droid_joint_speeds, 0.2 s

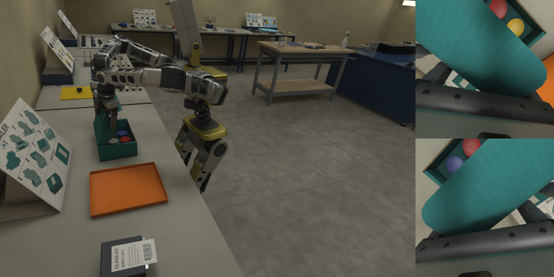R joints 113 35 -108 99 107 -71 94, 474 -102 180, 13 18 -97, 55 81 22, 105. L joints 115 21 -112 85 -62 67 -105, 492 33 180, 7 -21 -97, -30 93 -22, 105. Torso joints 408. Base. Camera 708 1100 708, -51 -70 -50, -83 54 9

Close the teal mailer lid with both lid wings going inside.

[-0.11, 0.08, -0.08, 0.30, -0.22, 0.19, 0.22, 0.05, -0.07, 0.10, -0.10, 0.35, -0.18, -0.24, 0.21, 0.05, 0.000, 0.000, 0.000, 0.00]
